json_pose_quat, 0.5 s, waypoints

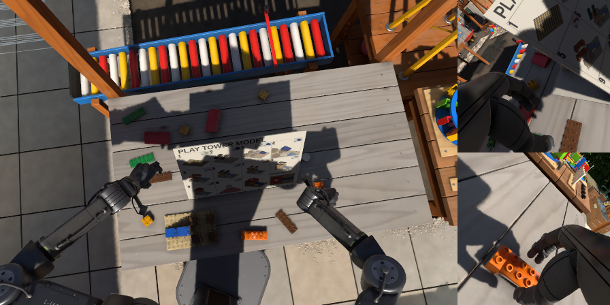R 543 -187 794, 0 0 -100, 49 -87 0, 41, tips 13 12 104, 20 66 105, 5 67 105, -9 34 55, -18 33 50. L 368 398 918, 0 -4 -100, -99 15 0, 42, tips 13 -12 104, 20 -66 105, 6 -67 105, -8 -34 55, -18 -33 50. Base. Camera 370 140 1933, 17 5 -98, 37 -93 1
{"right": {"position": [0.543, -0.187, 0.794], "rotation": [0.001, 0.967, 0.253, 0.001], "gripper": 0.041, "thumb": [0.013, 0.012, 0.104], "index": [0.020, 0.066, 0.105], "middle": [0.005, 0.067, 0.105], "ring": [-0.009, 0.034, 0.055], "little": [-0.018, 0.033, 0.050]}, "left": {"position": [0.368, 0.398, 0.918], "rotation": [0.016, 0.654, -0.756, 0.015], "gripper": 0.042, "thumb": [0.013, -0.012, 0.104], "index": [0.020, -0.066, 0.105], "middle": [0.006, -0.067, 0.105], "ring": [-0.008, -0.034, 0.055], "little": [-0.018, -0.033, 0.050]}, "base": [0.000, 0.000, 0.000]}

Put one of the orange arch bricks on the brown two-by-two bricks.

{"right": {"position": [0.542, -0.188, 0.781], "rotation": [0.002, 0.967, 0.253, 0.000], "gripper": 0.025, "thumb": [0.013, 0.021, 0.104], "index": [0.020, 0.056, 0.105], "middle": [0.005, 0.059, 0.105], "little": [-0.017, 0.033, 0.050]}, "left": {"position": [0.368, 0.397, 0.918], "thumb": [0.013, -0.012, 0.105], "middle": [0.006, -0.068, 0.105]}}
